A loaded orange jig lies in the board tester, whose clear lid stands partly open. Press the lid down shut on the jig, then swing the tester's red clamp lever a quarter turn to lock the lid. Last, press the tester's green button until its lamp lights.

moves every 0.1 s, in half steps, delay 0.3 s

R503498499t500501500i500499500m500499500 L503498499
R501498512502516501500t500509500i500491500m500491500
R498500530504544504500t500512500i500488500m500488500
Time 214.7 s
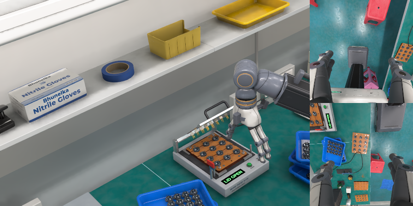C532 R541725537500600500560500420126t500425646i512574647m488574647e564674533 L582725416500600499440500580126t500575645i512426647m488426647e605673421

R496502549505574507500t500511500i500489500m500489500
R493504564505594512500t500508499i500490499m500490499
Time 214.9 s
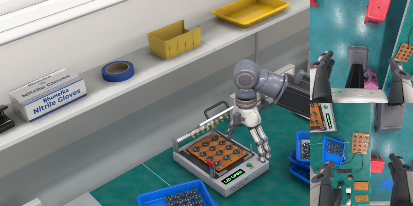C532 R541725537500600500560500420126t500426646i512573647m488573647e564674533 L582725416500600499440500580126t500575645i512426647m488426647e605673421

R490506573506604514500t500506500i500489500m500489500
R491506576505608516500t500506500i500489500m500489500
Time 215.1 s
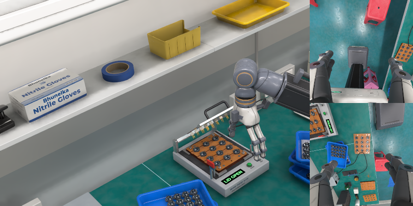C532 R541725540498600502544502410111t500435646i512563647m488563647e564674534 L582725416500600499440500580126t500575645i512426647m488426647e605673421

R491506576504610518500t500506500i500488500m500488500
R493506577503610521500t500507500i500489500m500489500
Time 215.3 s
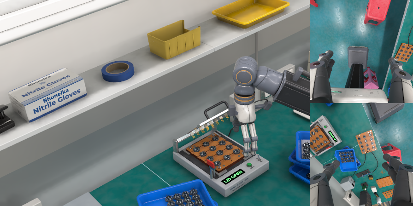C532 R539726547495600504510505401100t500440646i512557647m488557647e565675538 L582725416500600499440500580126t500575645i512426647m488426647e605673421

R490508578502610523500t500508500i500489500m500489500
R492508579499610524500t500508500i500488500m500488500
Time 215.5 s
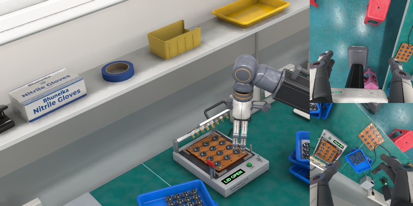C532 R538727555493599508472506404090t500443646i512551647m488551647e565676542 L582725416500600499440500580126t500575645i512426647m488426647e605673421

R489508580497610528500t500509500i500488500m500488500
R491508580496608530500t500509500i500488500m500488500
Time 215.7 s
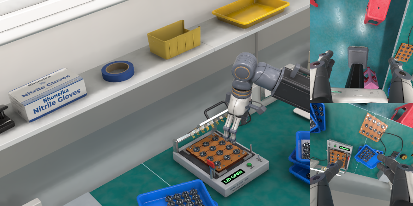C532 R537728563489599513438503422079t500447646i512544647m488544647e565677547 L582725416500600499440500580126t500575645i512426647m488426647e605673421

R490508582496608531500t500509500i500488500m500488500
R490510582492606534500t500511500i500494500m500494500
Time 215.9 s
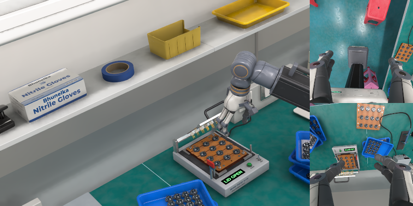C532 R536729571487598516413497451068t500452646i512537647m488537647e565678552 L582725416500600499440500580126t500575645i512426647m488426647e605673421

R489510584491606536500t500512500i500494500m500494500
R488512586490604538500t500512500
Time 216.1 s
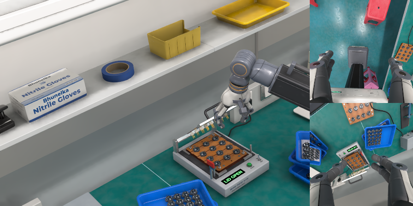C532 R534730580484597521402487486055t500458646i512530647m488530647e566680557 L582725416500600499440500580126t500575645i512426647m488426647e605673421

R489512589489604539500t500502499
R489514589487604543500t500510497i500491497m500491497
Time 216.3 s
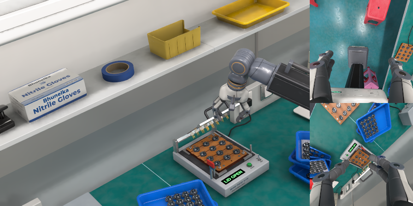C532 R533732589481595524406476523044t500464646i512525647m488525647e566681562 L582725416500600499440500580126t500575645i512426647m488426647e605673421

R488514590487602545500t500505500i500499500m500499500
R489518593484602546500t500508498i500495498m500495498
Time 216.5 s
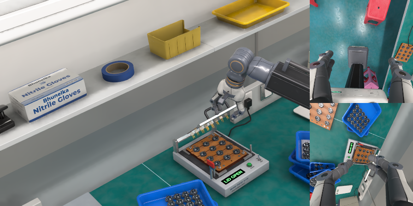C532 R531733598479594528424466556035t500471646i512523647m488523647e565683568 L582725416500600499440500580126t500575645i512426647m488426647e605673421

R487518597483600547500t500514496i500491497m500491497
R487522598481598551500t500500501i500503501m500503501
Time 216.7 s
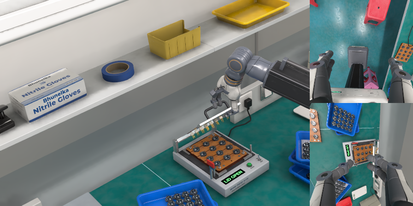C532 R530734605477592531446461575032t500472645i512521646m488521646e565685574 L582725416500600499440500580126t500575645i512426647m488426647e605673421

R487522598482590549500
R488524595481582547500t500493503
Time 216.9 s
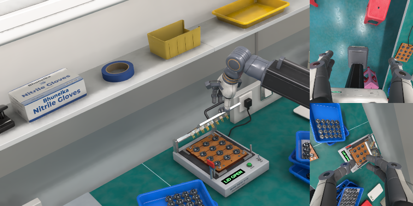C532 R528737617474590535492462592022t500479644i512518645m488518645e565688580 L582725416500600499440500580126t500575645i512426647m488426647e605673421

R489526589481572542500
R490530582484562537500
